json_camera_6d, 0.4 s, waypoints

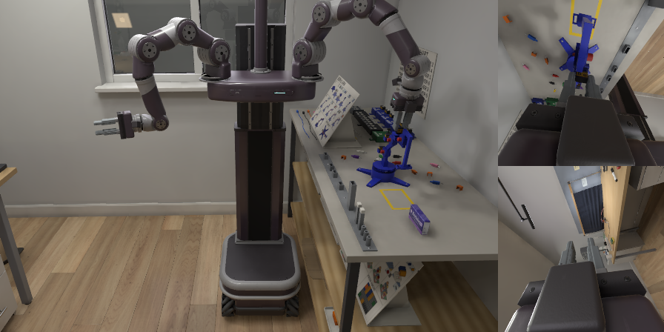R -552 -139 1434, -94 15 -31, 3 94 35, 26. L 541 -142 1400, -1 80 59, -100 0 -2, 23. Base. Camera 725, -1 -91 -42
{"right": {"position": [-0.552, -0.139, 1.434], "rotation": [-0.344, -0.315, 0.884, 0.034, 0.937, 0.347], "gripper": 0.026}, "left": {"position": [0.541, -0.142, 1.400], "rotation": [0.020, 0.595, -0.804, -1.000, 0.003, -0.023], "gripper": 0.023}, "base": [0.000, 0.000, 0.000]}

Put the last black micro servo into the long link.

{"right": {"position": [-0.552, -0.139, 1.434], "rotation": [-0.344, -0.315, 0.884, 0.034, 0.937, 0.347], "gripper": 0.026}, "left": {"position": [0.541, -0.140, 1.401], "rotation": [0.021, 0.595, -0.803, -1.000, 0.003, -0.024], "gripper": 0.000}, "base": [0.001, 0.000, 0.000]}
